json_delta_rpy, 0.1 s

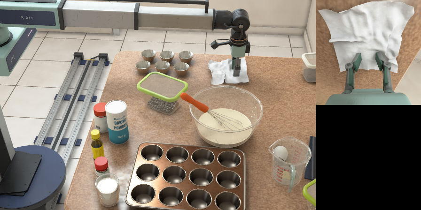R 1034 60 914, 1 0 -100, -11 99 0, 45. Base. Camera 933 -1505 1988, -11 77 -63, 99 12 -3

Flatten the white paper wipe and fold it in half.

{"arm": {"position": {"x": 0.0, "y": 0.0, "z": -0.9}, "rotation": {"roll": 0.2, "pitch": 0.1, "yaw": 0.0}, "grip": 0.63}}
